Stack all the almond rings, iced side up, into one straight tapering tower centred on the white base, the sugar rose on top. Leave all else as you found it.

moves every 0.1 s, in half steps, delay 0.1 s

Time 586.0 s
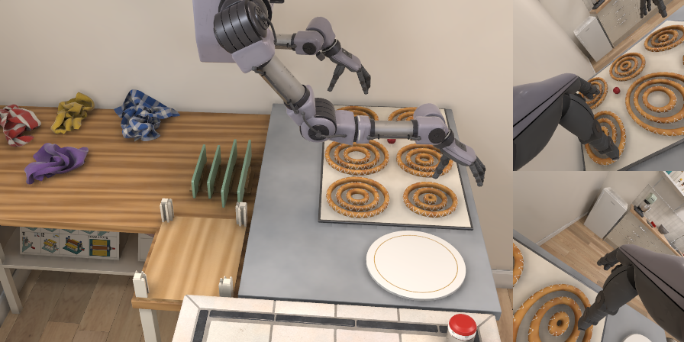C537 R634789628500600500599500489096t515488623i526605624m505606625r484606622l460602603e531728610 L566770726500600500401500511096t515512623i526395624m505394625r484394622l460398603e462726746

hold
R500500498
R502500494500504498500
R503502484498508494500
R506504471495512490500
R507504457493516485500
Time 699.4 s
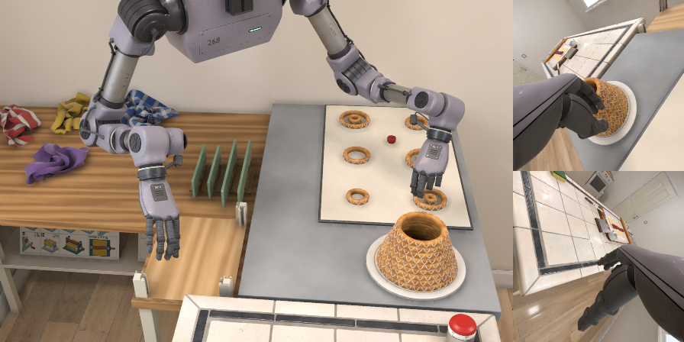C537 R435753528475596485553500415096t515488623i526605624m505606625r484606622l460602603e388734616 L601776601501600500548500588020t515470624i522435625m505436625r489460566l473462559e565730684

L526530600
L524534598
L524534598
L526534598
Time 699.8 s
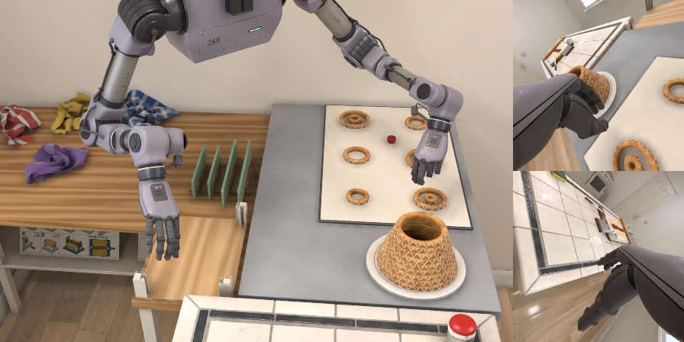C537 R435753528475596485553500415096t515488623i526605624m505606625r484606622l460602603e388734616 L606782623500600500548500588020t515470624i522435625m505436625r489460566l473462559e571720705

L526534598
L524534596
L524534598
L524534598
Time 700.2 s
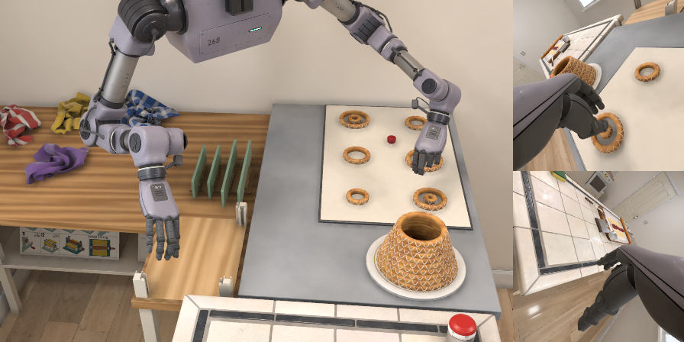C537 R435753528475596485553500415096t515488623i526605624m505606625r484606622l460602603e388734616 L611789642500600500548500588020t515470624i522435625m505436625r489460566l473462559e575710716

L526534598
L523534592
L521534585
L518532571
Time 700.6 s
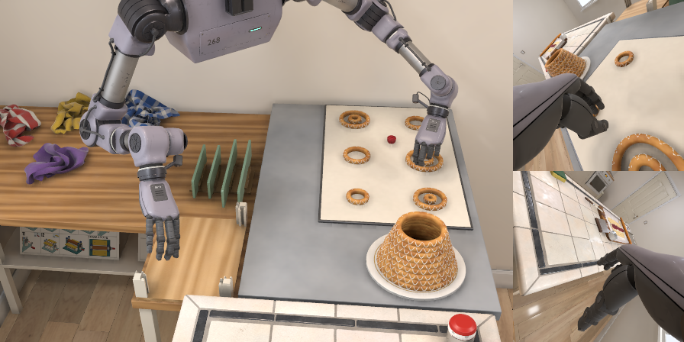C537 R435753528475596485553500415096t515488623i526605624m505606625r484606622l460602603e388734616 L617797665500600500548500588020t515470624i522435625m505436625r489460566l473462559e578701722

L509526541
L503522518
L500512504
hold
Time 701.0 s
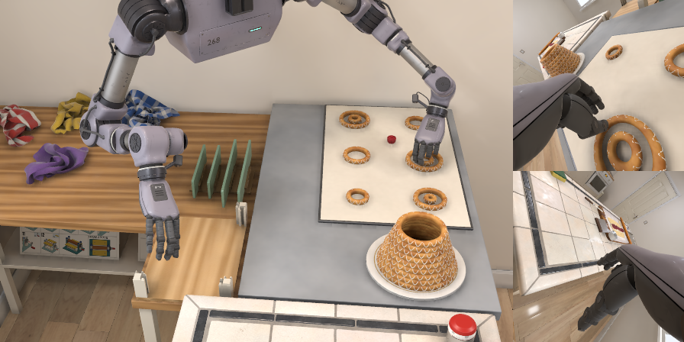C537 R435753528475596485553500415096t515488623i526605624m505606625r484606622l460602603e388734616 L618802671500600500548500588020t515470624i522435625m505436625r489460566l473462559e577704721

L502500500
hold
L500502500
L498510500
L498520498
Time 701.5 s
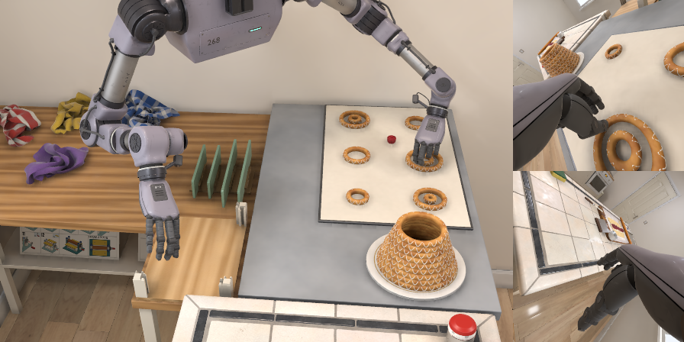C537 R435753528475596485553500415096t515488623i526605624m505606625r484606622l460602603e388734616 L618802671500600500548500588020t515470624i522435625m505436625r489460566l473462559e576705720

L498530498500500502500
L498532498
L498528500
L500522500t500499500i500501500m500501500
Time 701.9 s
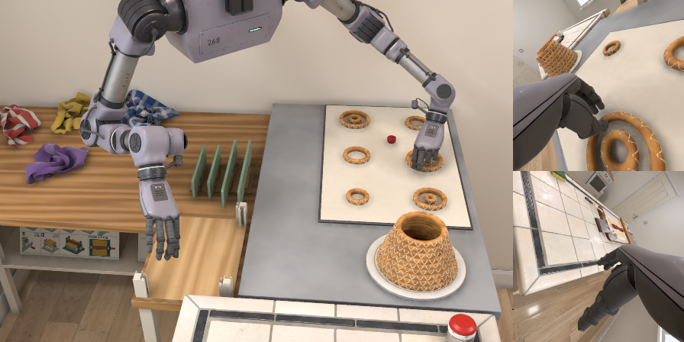C537 R435753528475596485553500415096t515488623i526605624m505606625r484606622l460602603e388734616 L618809670499600500548501588020t515470624i522435625m505436625r489460566l473462559e574711715

L500514500i500499500m500501500
L500506498t500495499i500502500m500502500r500500499l500500499
Lt501490498i500504499m500504499r500500497l500500497
L498504500t501489497i500505499m500504498
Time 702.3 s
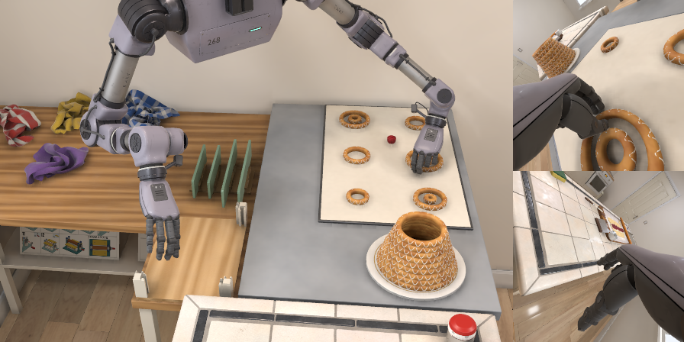C537 R435753528475596485553500415096t515488623i526605624m505606625r484606622l460602603e388734616 L618811671499600500548500588017t515469624i522436625m505438625r489460565l473462559e574713713

Lt501490497i500505499m500504498r500500497
Lm500504499r500500497l500500498
Ll500500498
Lr500500497l500500498
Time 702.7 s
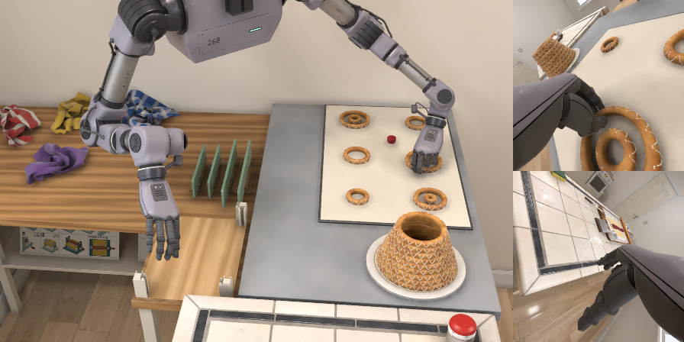C537 R435753528475596485553500415096t515488623i526605624m505606625r484606622l460602603e388734616 L618811670499600500548500587009t516463623i522439625m505440624r489460561l473462556e574713713

Li500504499r500499497l500500498
Ll500499498
Lr500499498l500499498
L500500502
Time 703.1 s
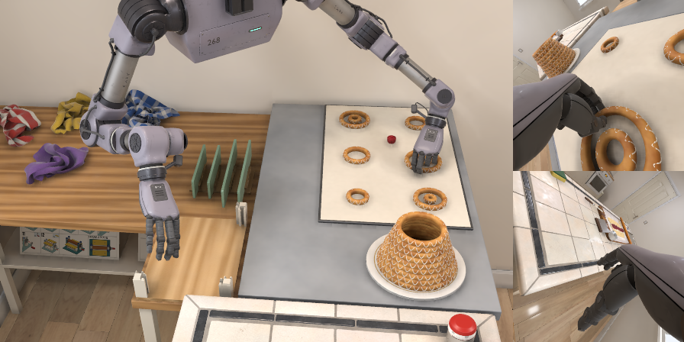C537 R435753528475596485553500415096t515488623i526605624m505606625r484606622l460602603e388734616 L618811670499600500548501588009t516463623i522439625m505440624r488459558l473462553e574713713

L500490502502500498500r500499498l500499498
L500476500504500498500
L499454492506500496500
L496440480508498495500
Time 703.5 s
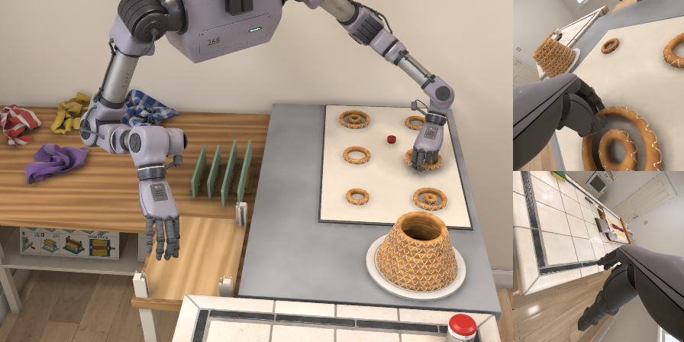C537 R435753528475596485553500415096t515488623i526605624m505606625r484606622l460602603e388734616 L618806670501600502548497588009t516464623i522439624m505441624r488458556l472461551e575708718

L491440461506496498500
L487450439504494500500
L484458419502492500500
L481464405500492500500
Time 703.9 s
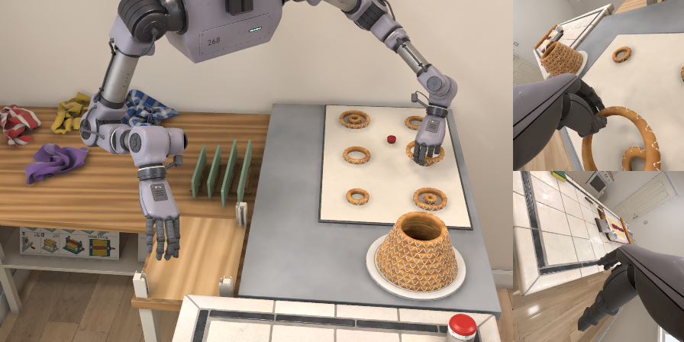C537 R435753528475596485553500415096t515488623i526605624m505606625r484606622l460602603e388734616 L615794658502600507544493589009t516464623i522439624m505441624r488458556l472461551e577702722

L478468401498492500500
L480468401500490500500
L480466399500490500500
L480466399500490500500
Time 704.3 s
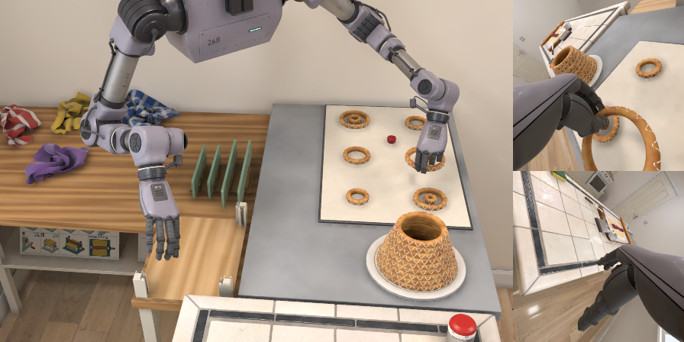C537 R435753528475596485553500415096t515488623i526605624m505606625r484606622l460602603e388734616 L611787636502600506538493592009t516464623i522439624m505441624r488458556l472461551e573713714

L480466401500490498500
L480466399500490498500
L480466399500490500500
L480468399500492500500
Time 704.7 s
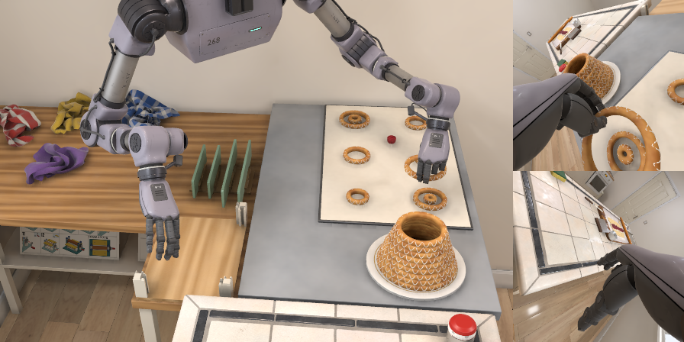C537 R435753528475596484553500415096t515488623i526605624m505606625r484606622l460602603e388734616 L606780615502600507531493595009t516464623i522439624m505441624r488458556l472461551e567726698

L480470399500492500500
L480472399500490500500
L480476399500490500500
L478482397500490500500
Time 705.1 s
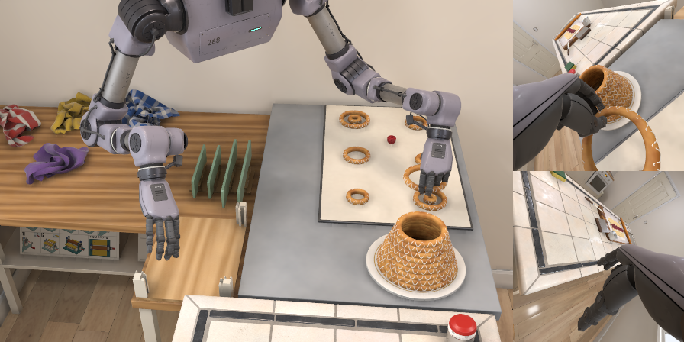C537 R435753528475596484553500415096t515488623i526605624m505606625r484606622l460602603e388734616 L602774592501600507524493597009t516464623i522440624m505441624r488458556l472461551e559734673

L478488397500490498500
L478490397500490498500
L478492397500490500500
L480494399500490500500
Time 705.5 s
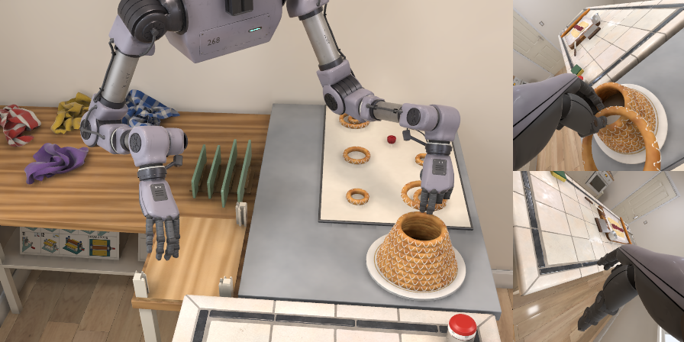C537 R435753528475596484553500415096t515488623i526605624m505606625r484606622l460602603e388734616 L597771570500600507517493598009t516464623i522440624m505441624r488458556l472461551e551733649

L483496409500492498500
L484500425500494498500
L490506455
L496510478498498498500t499493498m500503499r500499500l500499500
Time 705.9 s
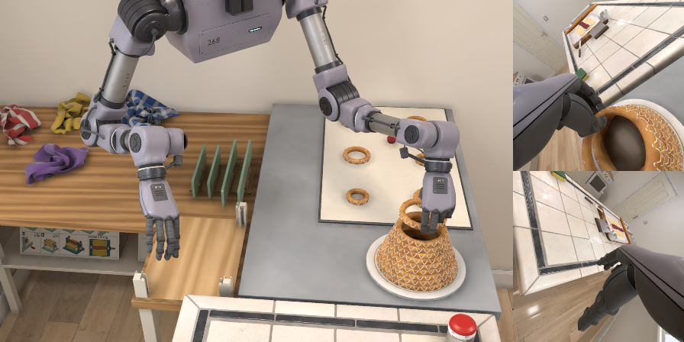C537 R435753527475596484553500415096t515488623i526605624m505606625r484606622l460602603e388734616 L594771554500600507512493599009t516464623i522440624m505441624r488458556l472461551e547728634

L499508492
hold
hold
hold
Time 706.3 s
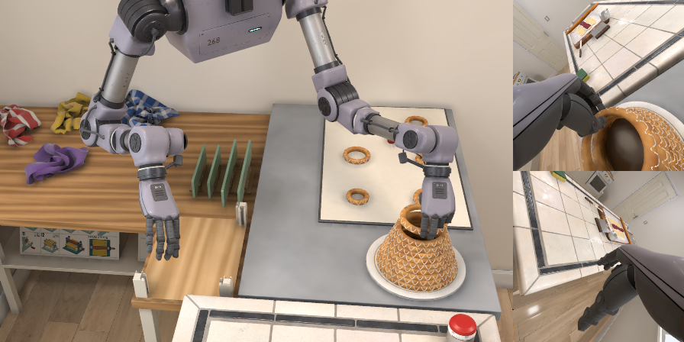C537 R435753528475596485553500415096t515488623i526605624m505606625r484606622l460602603e388734616 L593773552501600506512494599009t515464623i522440624m505441624r488457556l472460551e546728634

L498506502502500500500
L498514502
L498518502498500500500
L498520504494500500500t501492498m500504498
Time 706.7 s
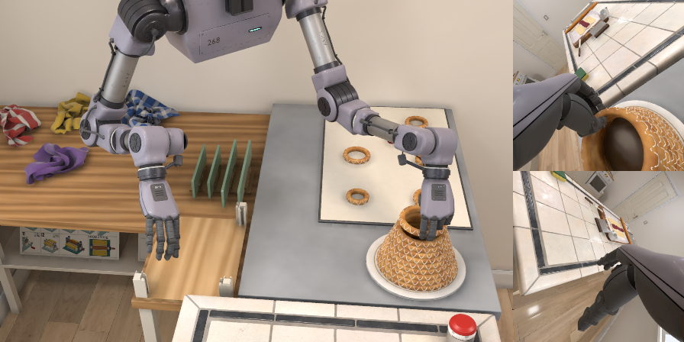C537 R435753528475596485553500415096t515488623i526605624m505606625r484606622l460602603e388734616 L593774553501600507512493599009t515464623i522440624m505441624r488457556l472460551e546728634

L500518504490500501500
L500514502490500503500t501494499m500503499
Lt500498499i500501500m500501500
Lt500501500i500499500m500499500
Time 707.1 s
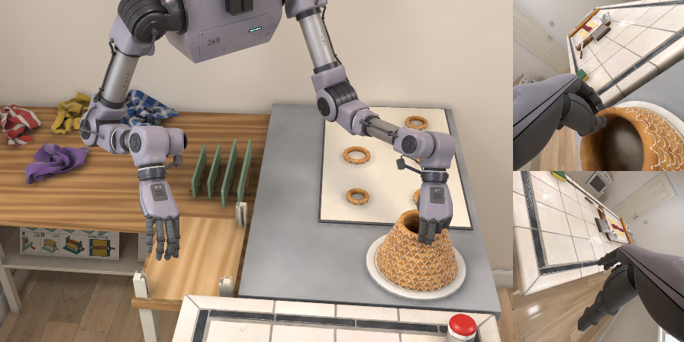C537 R435753528475596485553500415096t515488623i526605624m505606625r484606622l460602603e388734616 L593778553499600501512499599009t515464624i522439625m505440625r488457556l472460551e546730637

hold
Lt500501500i500499500m500499500
Lt500501500i500499500m500499500
Lt500502500i500498500m500498500
Li500499500
Lt500503500i500499500m500498500r500501503l500501503
Lt500503500i500499500m500498500r500502506l501502505
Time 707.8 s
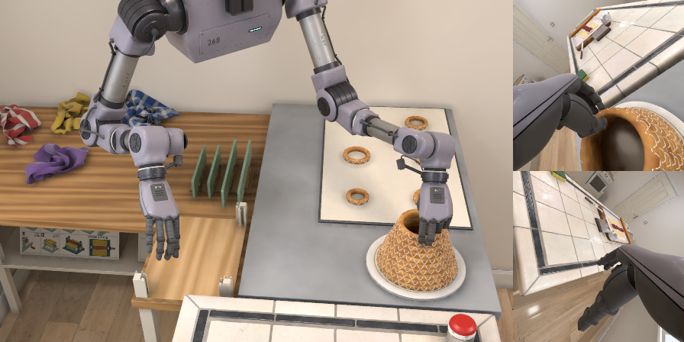C537 R435753528475596485553500415096t515488623i526605624m505606625r484606622l460602603e388734616 L593778553499600501512499599015t515467624i522437625m505437625r488457556l472460551e546730637

Lt500503501r500503507l501502506
Li500499501r500502506l500501505
Lt500502501m500499501r500501504l500501503
Li500499500
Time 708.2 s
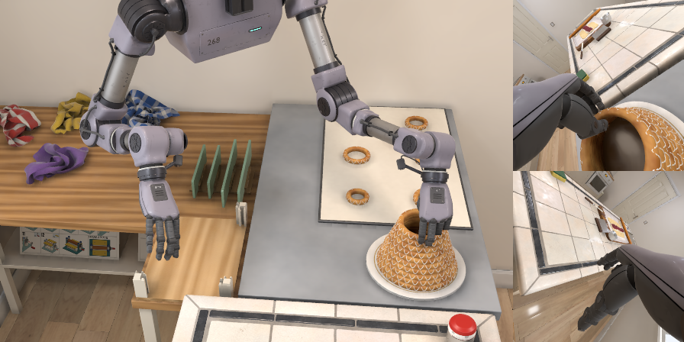C537 R435753528475596485553500415096t515488623i526605624m505606625r484606622l460602603e388734616 L593778553499600501512499599019t515470624i522436625m505436625r489460563l473462557e546730637

Ll500500501
L500498500r500500501l500500501
L500488500
L502474502m500501500
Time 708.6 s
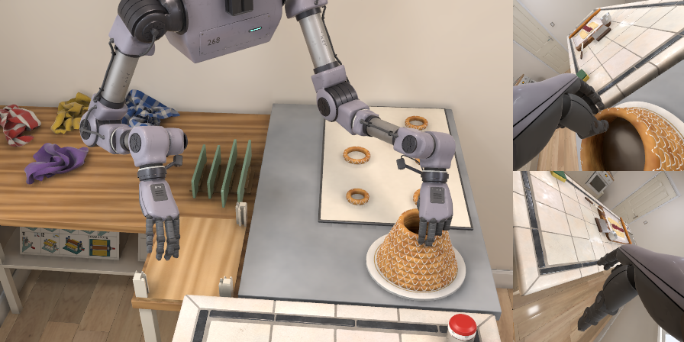C537 R435753528475596485553500415096t515488623i526605624m505606625r484606622l460602603e388734616 L593778553499600501512499599021t515471625i522435625m505435626r489460566l473462559e546730637

L507462510500496500500
L514460519500492500500
L525472540500486500500
L539488559500478500500
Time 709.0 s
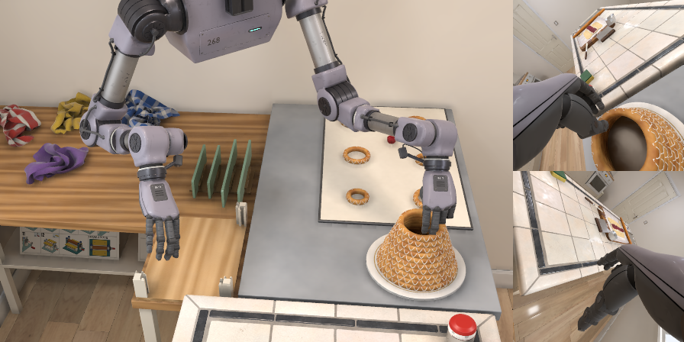C537 R435753527475596485553500415096t515488623i526605624m505606625r484606622l460602603e388734616 L596769557500600500506500600021t515471625i522435625m505436626r489460566l473462560e547731641

L552498578500472500500
L559500586500468500500
L561502589500466500500
L559504590500466500500
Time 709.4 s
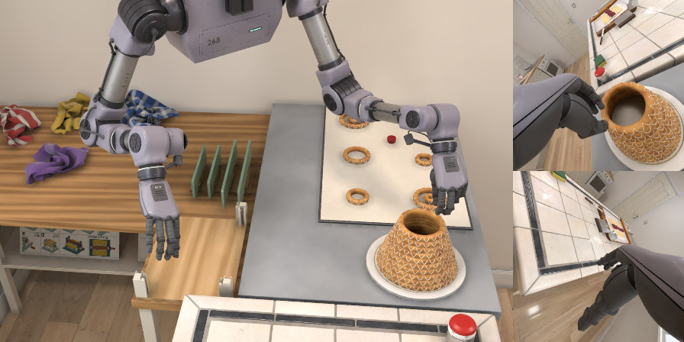C537 R435753528475596485553500415096t515488623i526605624m505606625r484606622l460602603e388734616 L608769575500600500482500598021t515471625i522435625m505436626r489460566l473462560e553735659

L557506594500466500500
L554510594500466500500
L550514596502464500500
L546518599502464500500
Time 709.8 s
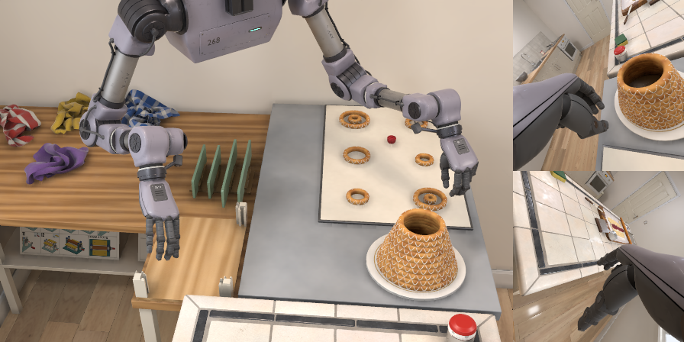C537 R435753528475596485553500415096t515488623i526605624m505606625r484606622l460602603e388734616 L619771593500600500460500592021t515471625i522435625m505436626r489460566l473462560e558734675

L540518599500464500500
L538518601500464500500
L536518603500464500500
L536518603500464500500
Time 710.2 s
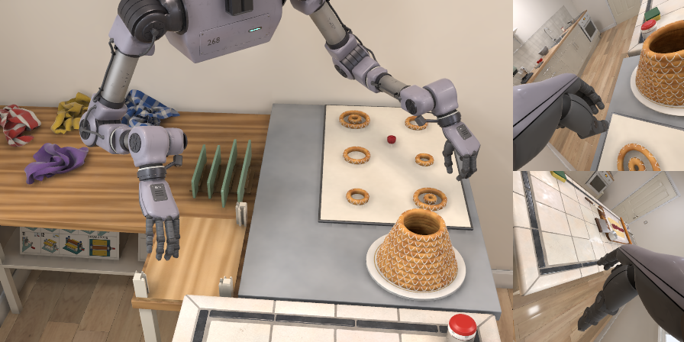C537 R435753528475596485553500415096t515488623i526605624m505606625r484606622l460602603e388734616 L629775618499600500434499575021t515471625i522435625m505436626r489460566l473462560e564726702

L534518600500464500500
L534518600500464500500
L530520606502464498500
L526518606502464498500
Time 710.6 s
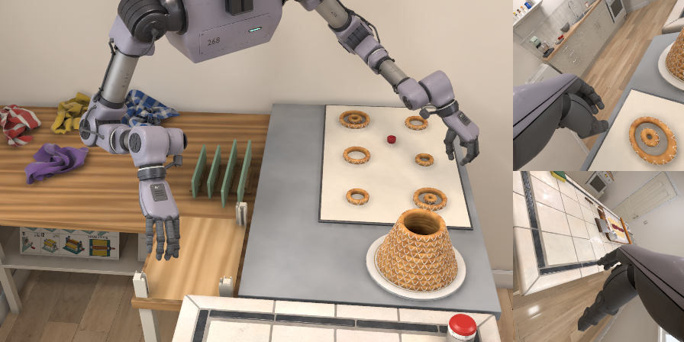C537 R435753528475596485553500415096t515488623i526605624m505606625r484606622l460602603e388734616 L635778637499600500419499558021t515471625i522435625m505436626r489460566l473462560e567718715

L522518607500462500500
L518518607500462500500
L514518605500464500500
L510520608500464500500
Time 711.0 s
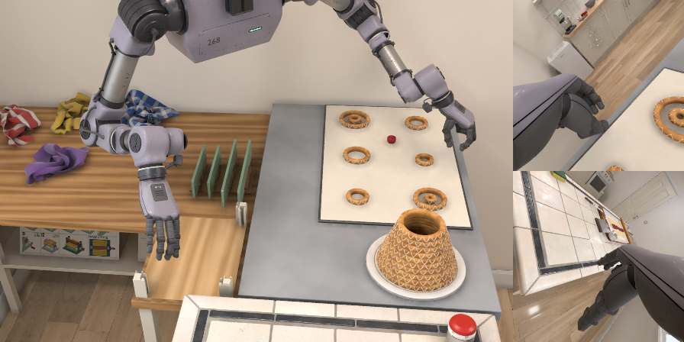C537 R435753528475596485553500415096t515488623i526605624m505606625r484606622l460602603e388734616 L640783664500600500405500530021t515471625i522435625m505436626r489460566l473462560e571699730

L510518608500464500500
L508518608500462500500
L507518610500462500500
L502518608500464500500
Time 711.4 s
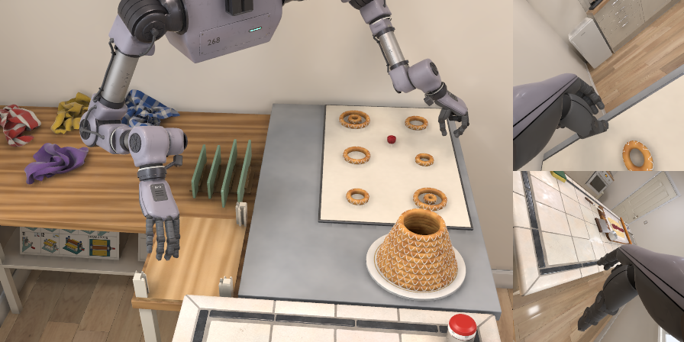C537 R435753528475596485553500415096t515488623i526605624m505606625r484606622l460602603e388734616 L642787687500600500400500504021t515471625i522435625m505436626r489460566l473462560e574687736

L498516608500464500500
L496516605500464500500
L492516605500464500500
L486518607500466500500
